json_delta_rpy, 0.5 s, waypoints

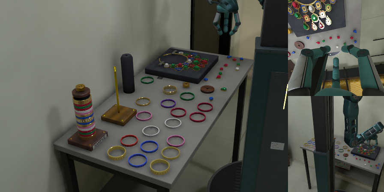R 247 238 180, 0 0 -100, 58 -82 0, 36, tips 0 -26 152, 23 13 153, -23 13 152. Base. Camera -1338 158 739, 83 25 -49, 26 -96 -5

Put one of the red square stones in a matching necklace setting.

{"arm": {"position": {"x": 10.2, "y": -8.3, "z": -130.3}, "rotation": {"roll": -0.2, "pitch": 0.0, "yaw": -3.1}, "thumb": {"thumb_x": 0.0, "thumb_y": 0.3, "thumb_z": 0.0}, "index": {"index_x": 0.0, "index_y": -0.4, "index_z": -0.2}, "middle": {"middle_x": 0.4, "middle_y": 0.0, "middle_z": 0.1}}}
